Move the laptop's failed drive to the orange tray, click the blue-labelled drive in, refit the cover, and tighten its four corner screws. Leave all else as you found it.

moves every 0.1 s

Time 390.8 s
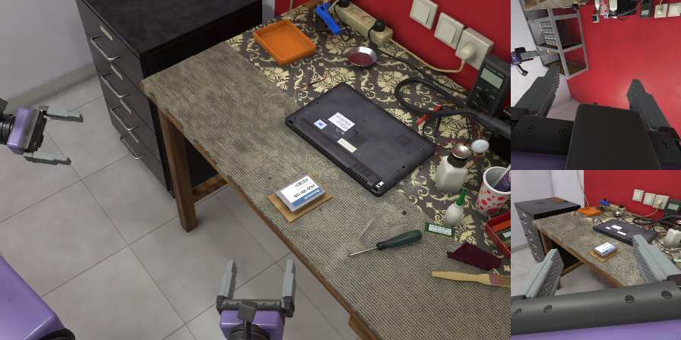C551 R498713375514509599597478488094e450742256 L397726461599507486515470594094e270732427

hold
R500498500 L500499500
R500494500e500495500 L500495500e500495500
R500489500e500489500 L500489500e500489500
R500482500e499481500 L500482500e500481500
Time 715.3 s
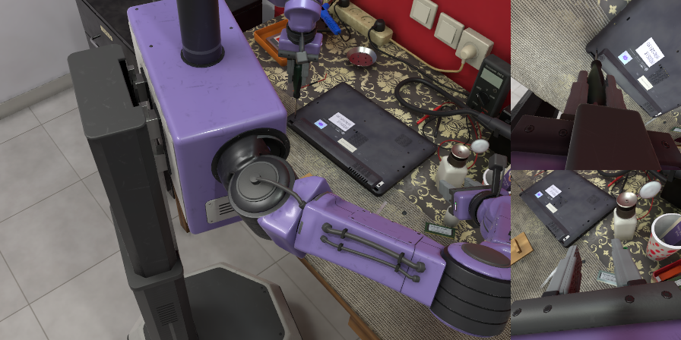C551 R598728430492558581599500510042e560648331 L522733515499600499599501489023e453661560

L500500499500416500500
L500500499500416500500
L500500500500416501500
L501500500500415501500
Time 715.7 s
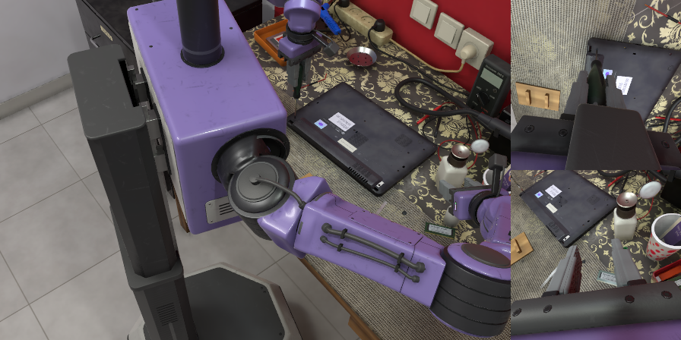C551 R598728430492558581599500510042e560649331 L522733514500600499571501570023e453661560

L501499501500415501500
L501499500501416500500
L501499500501416500500e498504499
L500500500501416500500
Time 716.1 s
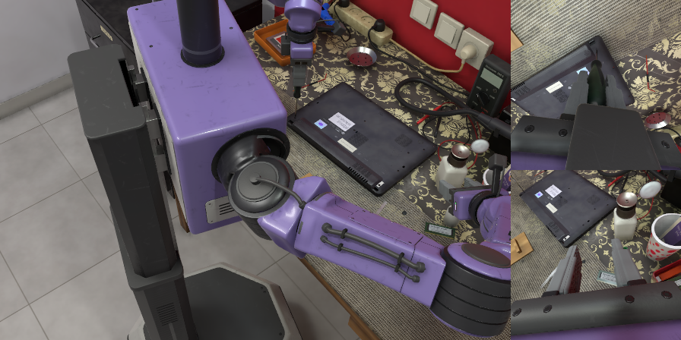C551 R598728430492558581599500510042e560648331 L522732515500600499489501599023e453662560

L500500501500416501500
L500500501500415501500
L500500501500415501500
L500500500500416500500
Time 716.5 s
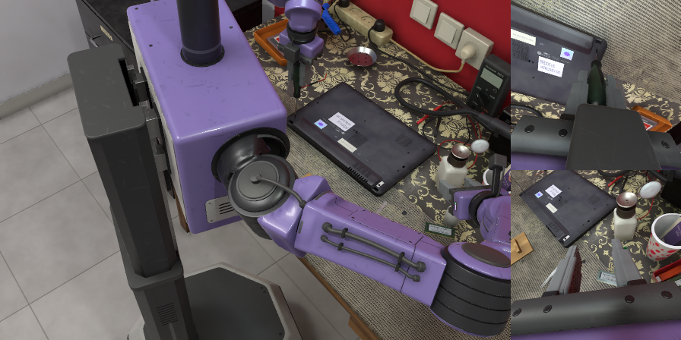C551 R598728430492558581599500510042e560648331 L522732515500600499415500553023e453663560

L499500500500416500500
L499500500500416500500
L499500501500416501500
L499500501500416501500
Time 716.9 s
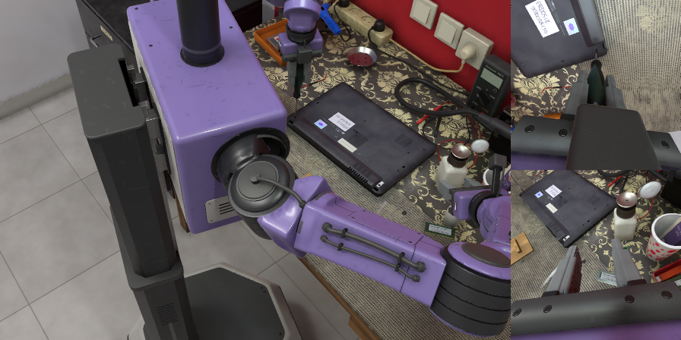C551 R598728430492558581599500510042e560648331 L522732515500600499405500468023e452663560

L499500500500415501500
L499500500500419501500e499504499
L499499500500440500500
L500499500500465500500
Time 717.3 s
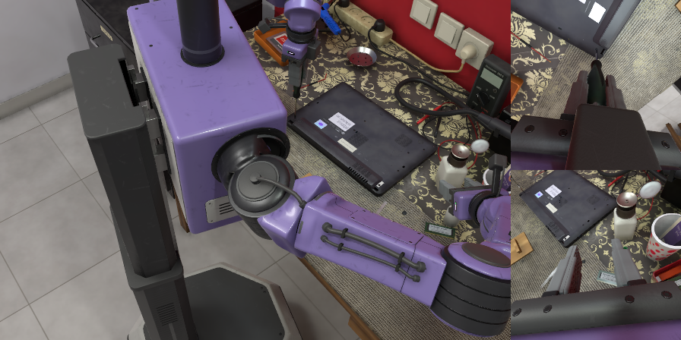C551 R598728430492558581599500510042e560648331 L522733515500600499451499413023e452663560

hold
hold
hold
hold
L499503500
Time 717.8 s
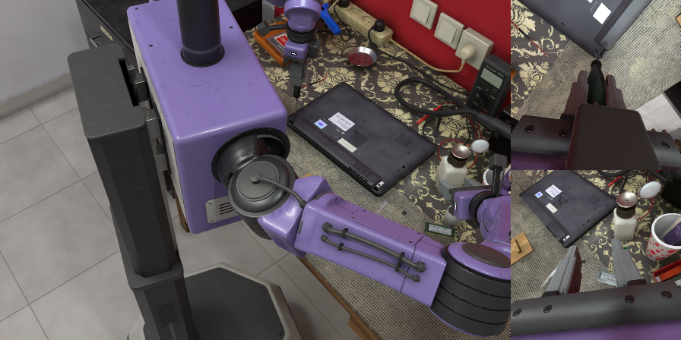C551 R598728430492558581599500510042e560648331 L522732515500600499463499407023e452664560

L499505500500504500500
L500505500500524500500
L500504500500549500500
L501502500500569500500
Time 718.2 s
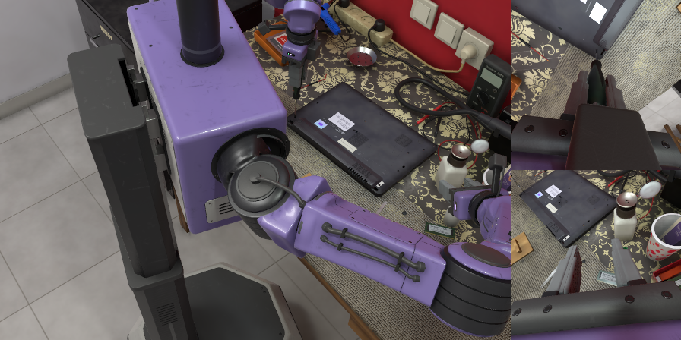C551 R598728430492558581599500510042e560648331 L522733515500600500446499416023e452664560

L501502500500579500500
L501502500500582500500
L500502499499584500500
L500502499499584499500
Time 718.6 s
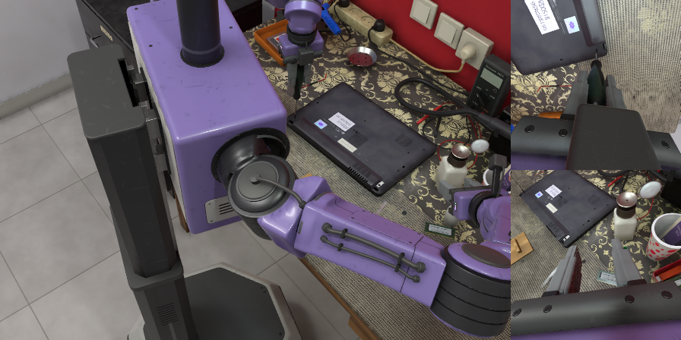C551 R598728430492558581599500510042e560648331 L522733515499600500401499484023e453663560

L500502499499585499500
L500502499499585500500e499501500
L500502499499585500500
L500502499500585500500
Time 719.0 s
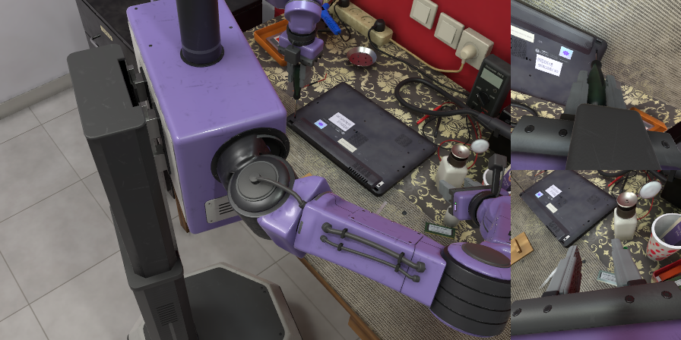C551 R598728430492558581599500510042e560648331 L522734515500600500426500567023e453663560

L499502499499585500500
L499502499499585500500
L499502500499584500500
L499502500499584500500
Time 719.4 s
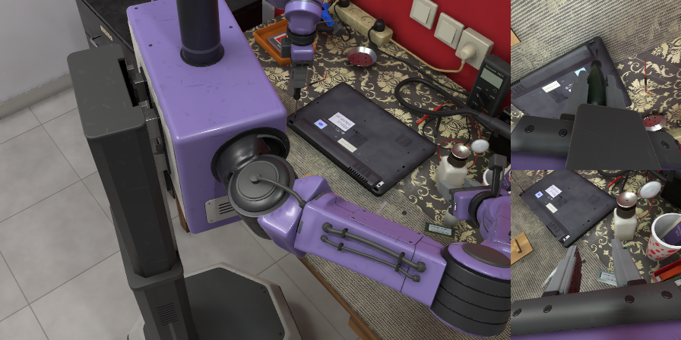C551 R598728430492558581599500510042e561648331 L522734514500600500495500600023e453662560

L499502500499585500500
L499502500500585500500
L499502500500585500500e498501500
L499502500500585500500
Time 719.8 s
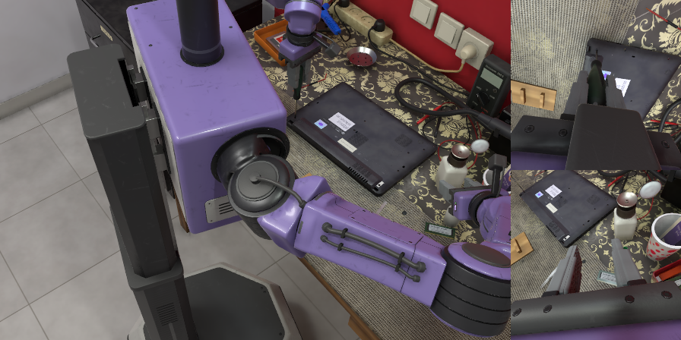C551 R598728430492558581599500510042e561648331 L522734514499600500582500557023e454661560

L499502501499585500500
L499502501499585500500
L499502501499584500500
L499502501499584500500
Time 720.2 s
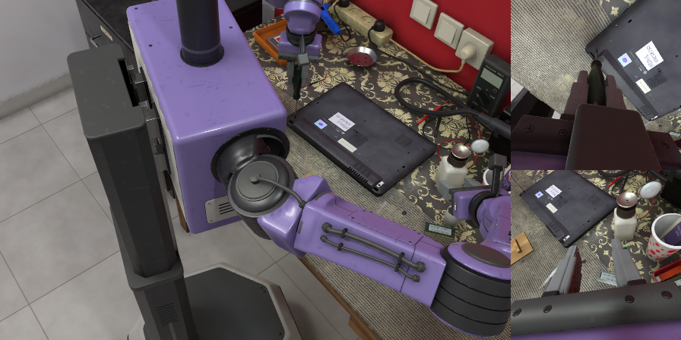C551 R598728430492558581599500510042e560648331 L522734515500600500596500472023e453661560

L500502501500584500500
L500502501500585500500
L500502501500581500500
L500502501500560500500
